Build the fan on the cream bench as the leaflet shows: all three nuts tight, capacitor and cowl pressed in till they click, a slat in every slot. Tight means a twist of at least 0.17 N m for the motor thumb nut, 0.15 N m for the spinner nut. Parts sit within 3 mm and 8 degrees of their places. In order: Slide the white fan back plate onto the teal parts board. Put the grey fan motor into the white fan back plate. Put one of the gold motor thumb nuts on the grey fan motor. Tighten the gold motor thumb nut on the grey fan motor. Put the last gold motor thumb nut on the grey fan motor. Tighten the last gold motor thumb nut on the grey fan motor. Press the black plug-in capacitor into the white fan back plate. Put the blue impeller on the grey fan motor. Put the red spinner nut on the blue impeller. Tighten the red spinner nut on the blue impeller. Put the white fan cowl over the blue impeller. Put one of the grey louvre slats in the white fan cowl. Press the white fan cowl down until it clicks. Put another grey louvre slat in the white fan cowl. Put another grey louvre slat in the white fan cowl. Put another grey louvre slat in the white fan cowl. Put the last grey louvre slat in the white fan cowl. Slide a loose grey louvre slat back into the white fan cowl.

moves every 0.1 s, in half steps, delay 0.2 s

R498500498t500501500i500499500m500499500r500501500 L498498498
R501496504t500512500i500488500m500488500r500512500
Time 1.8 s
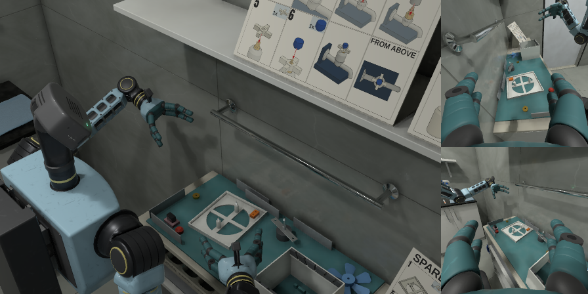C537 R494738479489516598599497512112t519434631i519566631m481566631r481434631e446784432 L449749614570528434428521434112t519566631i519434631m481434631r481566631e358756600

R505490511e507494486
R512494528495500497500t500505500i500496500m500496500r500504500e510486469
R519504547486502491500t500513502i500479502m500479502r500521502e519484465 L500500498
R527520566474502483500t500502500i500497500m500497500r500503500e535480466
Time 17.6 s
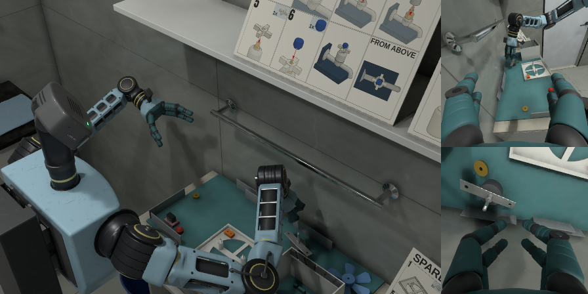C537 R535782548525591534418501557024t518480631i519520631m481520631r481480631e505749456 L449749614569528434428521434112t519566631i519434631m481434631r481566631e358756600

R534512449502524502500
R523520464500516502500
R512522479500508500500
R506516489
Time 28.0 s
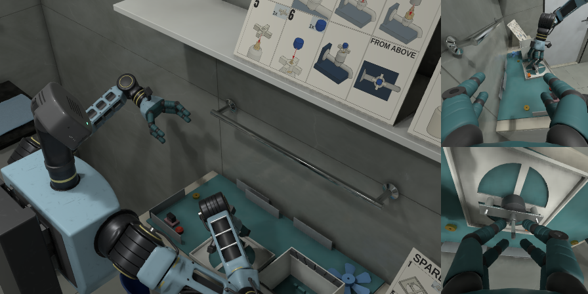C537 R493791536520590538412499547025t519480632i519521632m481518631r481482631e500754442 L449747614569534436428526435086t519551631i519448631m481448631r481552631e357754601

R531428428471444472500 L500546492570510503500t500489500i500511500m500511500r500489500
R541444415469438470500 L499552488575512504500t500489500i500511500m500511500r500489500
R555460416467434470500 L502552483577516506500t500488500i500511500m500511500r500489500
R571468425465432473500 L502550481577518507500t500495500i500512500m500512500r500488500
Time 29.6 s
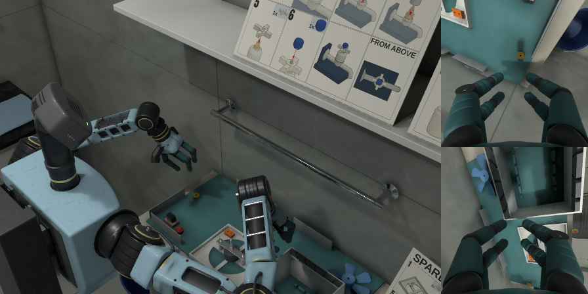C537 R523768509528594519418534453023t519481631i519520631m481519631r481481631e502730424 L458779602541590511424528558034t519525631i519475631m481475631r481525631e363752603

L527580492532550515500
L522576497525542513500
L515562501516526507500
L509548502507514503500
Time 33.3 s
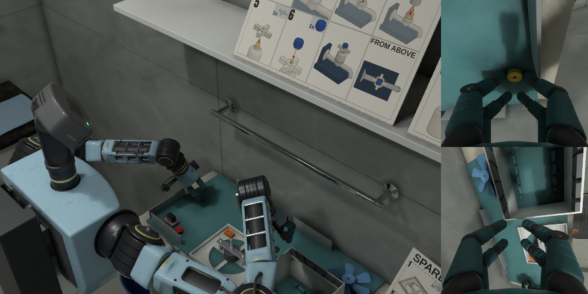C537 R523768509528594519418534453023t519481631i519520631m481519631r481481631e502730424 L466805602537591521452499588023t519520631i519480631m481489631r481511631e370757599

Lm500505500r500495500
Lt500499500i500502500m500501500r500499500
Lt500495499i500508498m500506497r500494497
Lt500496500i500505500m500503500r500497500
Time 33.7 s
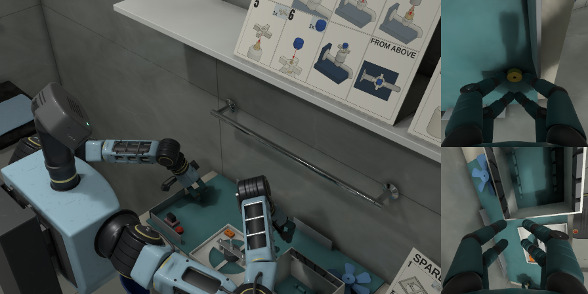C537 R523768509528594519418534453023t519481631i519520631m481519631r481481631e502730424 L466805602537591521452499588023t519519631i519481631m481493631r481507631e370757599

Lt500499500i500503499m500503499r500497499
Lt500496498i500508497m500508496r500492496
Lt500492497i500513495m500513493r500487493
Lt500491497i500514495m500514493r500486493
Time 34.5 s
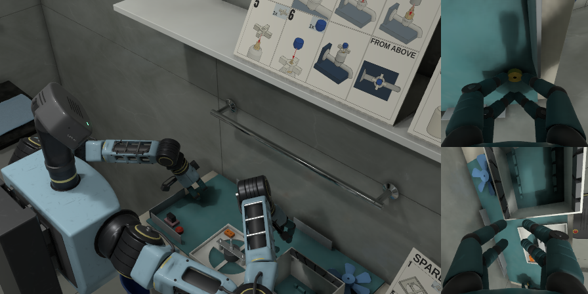C537 R523768509528594519418534453023t519481631i519520631m481519631r481481631e502730424 L466805602537591521452499588018t519518631i519483631m481495631r481506631e370757599

L503478487
L511472467
L518472445
L530474415500496500500
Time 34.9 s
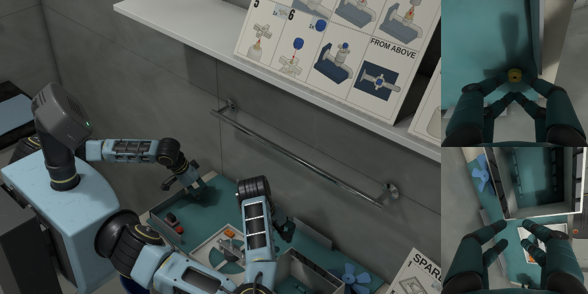C537 R523768509528594519418534453023t519481631i519520631m481519631r481481631e502730424 L467802600537591521452499588018t519518631i519483631m481495631r481506631e371757599

L538476393500494500500
L544474376500490500500
L546468365500488500500
L547462361500488500500
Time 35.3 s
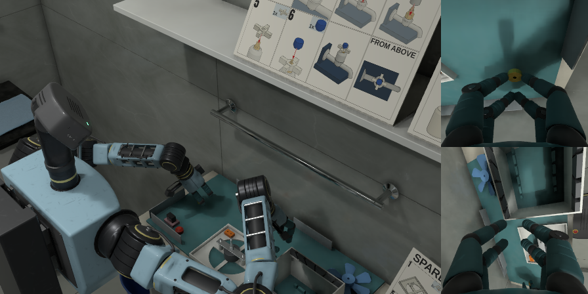C537 R523768509528594518418534453023t519481631i519520631m481519631r481481631e502730424 L473799584536591522449499586018t519518631i519483631m481495631r481506631e380759595

L547458361500488500500
L542462366500490500500
R498498500 L537466373
L531476391
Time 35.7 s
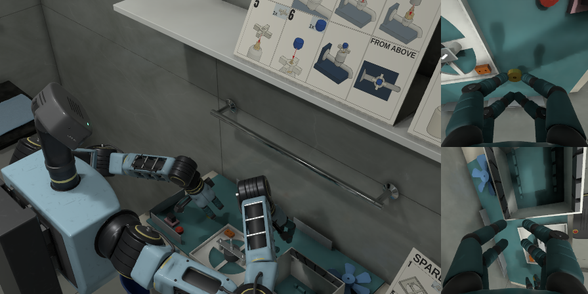C537 R523768509528594518418534453023t519481631i519520631m481519631r481481631e502730424 L481793562534591525443499582018t519518631i519483631m481495631r481506631e397760585

L525486408
L516496435
L511504457500500498500
L505506476
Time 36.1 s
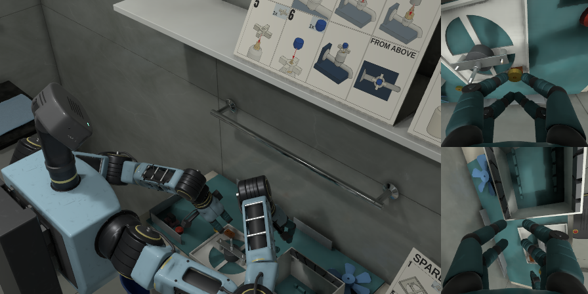C537 R524768509528594519418534453023t519481631i519520631m481519631r481481631e502730424 L486790546533591525442498582018t519518631i519483631m481495631r481506631e407759575

hold
hold
hold
hold
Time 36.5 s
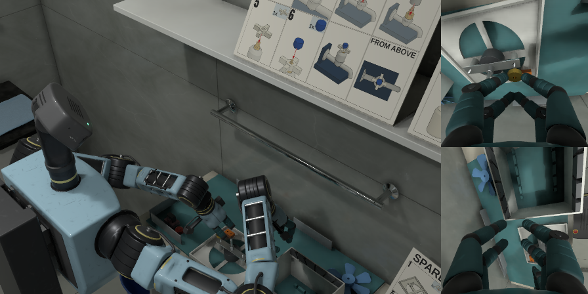C537 R524768509528594519418534453023t519481631i519520631m481519631r481481631e502730424 L487791543534591525442499582018t519518631i519483631m481495631r481506631e408759573

L496500499
L496502499498500500500
L496506499
L496510501
L496512501498500500500
L496512501
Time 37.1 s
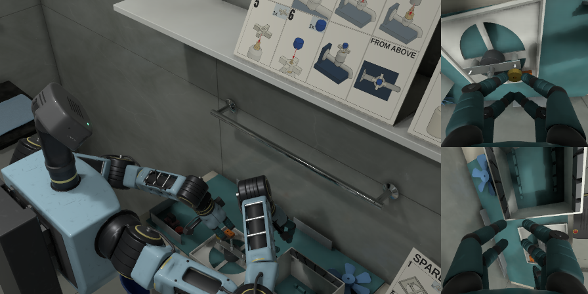C537 R524768509528594519418534453023t519481631i519520631m481519631r481481631e502730424 L487792543534591525442499582018t519518631i519483631m481495631r481506631e408759573

L498510500
L498510500
L498510498
L496510499
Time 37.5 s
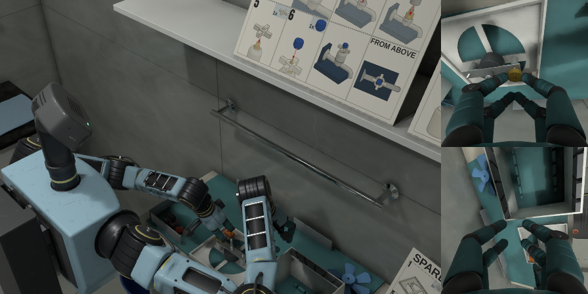C537 R524768509528594519418534453023t519481631i519520631m481519631r481481631e502730424 L487794543534591524442500582018t519518631i519483631m481495631r481506631e407760573

L496508501
hold
hold
L496500499
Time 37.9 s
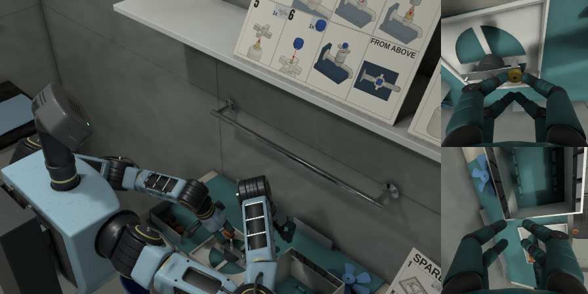C537 R524768509528594519418534453023t519481631i519520631m481519631r481481631e502730424 L487795543534591524442500582018t518517631i519483631m481495631r481506631e407761573

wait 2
Lt500496499i500507498m500507497r500493497
Lt501500500i500501500m500500501r500501500
Lt500502500i500498500m500498500r500502500
Lt500504500i500496500m500496500r500504500
Lt500509500i500491500m500486500r500514500
Lm500484500r500515500
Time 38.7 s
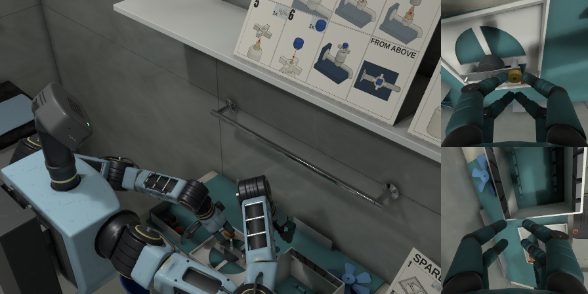C537 R523768509528594519418534453023t519481631i519520631m481519631r481481631e502730424 L486796543534591524442500582023t519520631i519481631m481492631r481509631e407761573

Lt500502500i500497500r500512500
Li500501500
Lt500497500
hold
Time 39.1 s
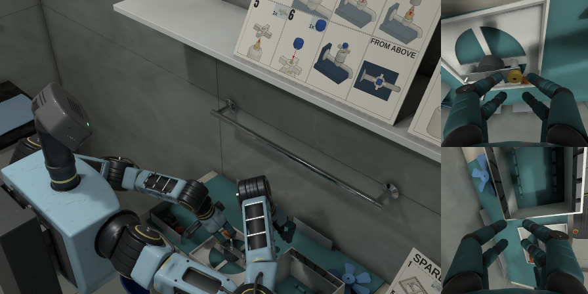C537 R524768509528594519418534453023t519481631i519520631m481519631r481481631e502730424 L486796543534591524442500582035t519526631i519475631m481478631r481523631e407761573

Lm500499500
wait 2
L498486500t500490500i500506500m500506500r500495500
L498474502498494498500
L495476507485462495500t500495500i500506500m500506500r500495500
L492486510467424491500t500502500i500506500m500506500r500495500
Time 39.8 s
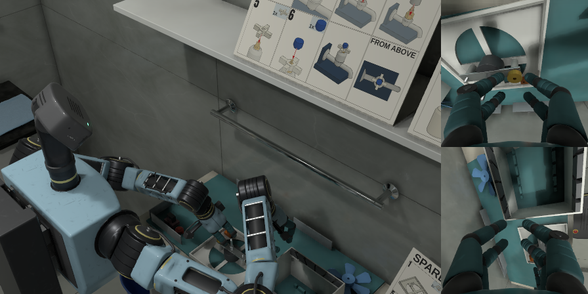C537 R524768509528594519418534453023t519481631i519520631m481519631r481481631e502730424 L486795543534591524442500582024t519519631i519479631m481479631r481522631e407760573

L487498513457396489500t500503500i500505500m500505500r500495500e492528471
L482502512454382488500t500497500i500503499m500503499r500497499
L479506509457378489500t500492498i500507497m500507497r500493497
L479506507459376491500t500499499i500503499m500503499r500497499
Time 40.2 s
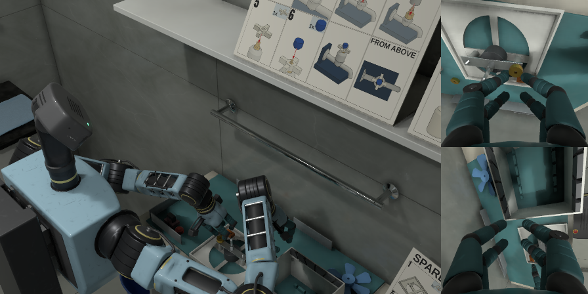C537 R524768509528594519418534453023t519481631i519520631m481519631r481481631e502730424 L485793544529594521415515550017t519518631i519485631m481485631r481516631e406764569

L480506502460374495500t500497499i500508498m500508498r500492498
L479504498462374496500t500500501i500501500m500501500r500500501e497526447
L480504494467372497500t500495499i500505498m500505498r500495498e502510471
L481504490469372499500t500501501i500495502m500495502r500504502e508494500
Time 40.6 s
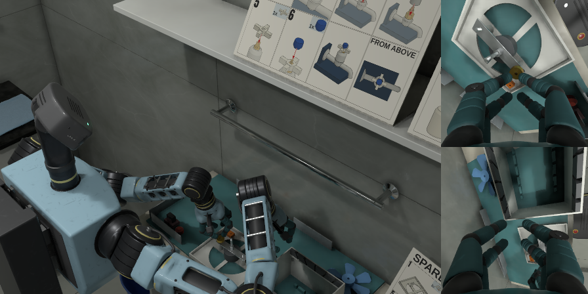C537 R523768509528594519418534453023t519481631i519520631m481519631r481481631e502730424 L482794545520597514405523479006t519513630i519491629m481491629r481510629e405770561

L485502487472372502500e515480521
L488500484474372504500e519472529
L490500484477370505500e521466530
L494498481479370507500e523462530
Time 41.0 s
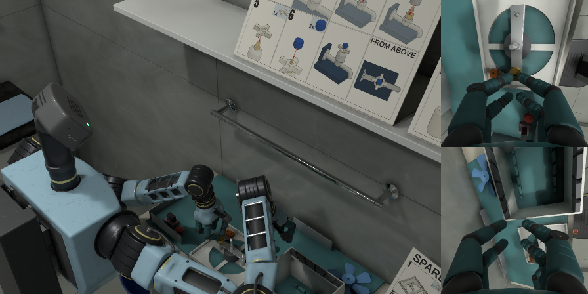C537 R523768509528594519418534453023t519481631i519520631m481519631r481481631e502731424 L480794543512599509444514418009t519513631i519488631m481488631r481512631e406768562

L498496480481368508500e527456529
L500496482484374510500e528456525
L499496488490410508500e520466518
L499498494495450505500
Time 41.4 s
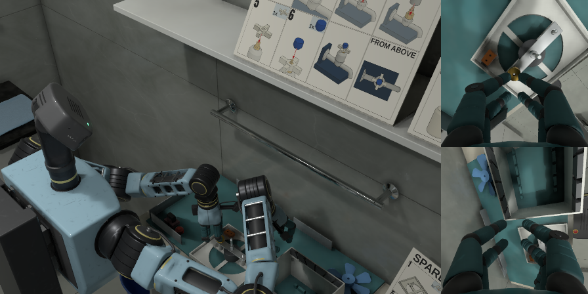C537 R523768509528594519418534453023t519481631i519520631m481519631r481481631e502730424 L479794540504600503514503401010t519513631i519487631m481487631r481513631e410761567

hold
L498498498498494500500
hold
L498498500
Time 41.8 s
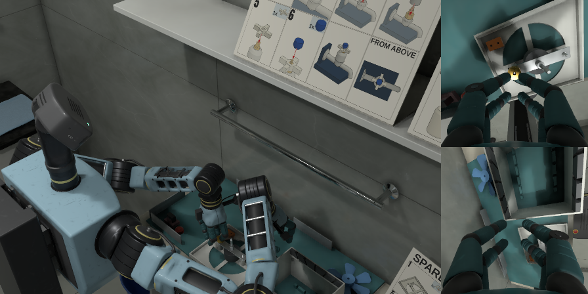C537 R524768509528594519418534453023t519481631i519520631m481519631r481481631e502730424 L479794539500600501543501410010t519513631i519487631m481487631r481513631e411759568

L498504500
L496514501
L495518505500524500500
L494514511500568500500
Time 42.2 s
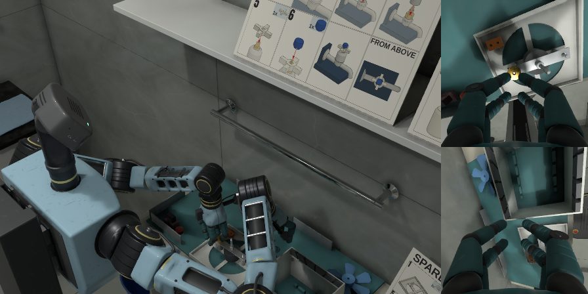C537 R524768509528594519418534453023t519481631i519520631m481519631r481481631e502730424 L479795539500600500543500410010t519513631i519487631m481487631r481513631e411759568

L496508517500608500500
L498508521500632500500
L503508522500642500500i500499501e502466536
L507508521498646500500
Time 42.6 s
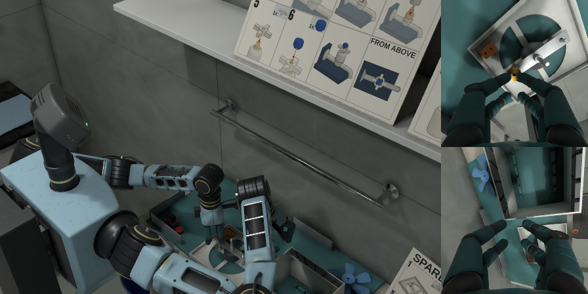C537 R523768509528594519419534453023t519481631i519520631m481519631r481481631e502730424 L479795541501600501497501400010t519513631i519487630m481487631r481513631e411757572

L511508520498646502500
L514508515500646502500
L517508513500646502500t500501501i500499502
L520508508500646502500
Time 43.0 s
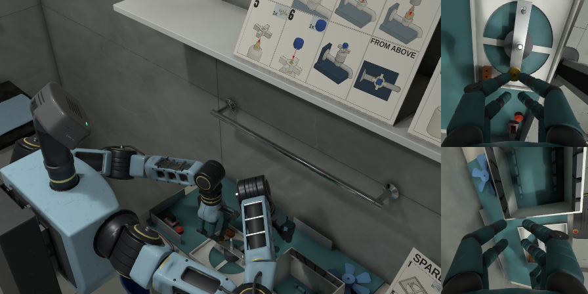C537 R523768509528594519419534453023t519481631i519520631m481519631r481481631e502730424 L480796544501600500425501434010t519513631i519487630m481487631r481513631e412751576

L521508502500646502500
L522508497500646502500
L517504494500622500500i500498502
L509494494500580500500
